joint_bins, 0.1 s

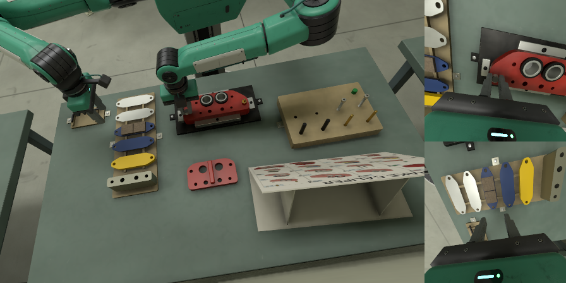R joints 125 85 -120 128 -85 93 -41, 409 -419 954, 0 0 -100, 99 -12 0, 41. L joints 93 -5 -100 97 -88 79 -86, 420 -166 865, 0 0 -100, 12 99 0, 16. Torso joints 563. Base. Camera 918 -126 1541, -46 2 -89, 25 96 -11

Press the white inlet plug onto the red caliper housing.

128 128 128 128 128 128 128 95 127 128 127 127 127 127 128 14 128 128 128 128
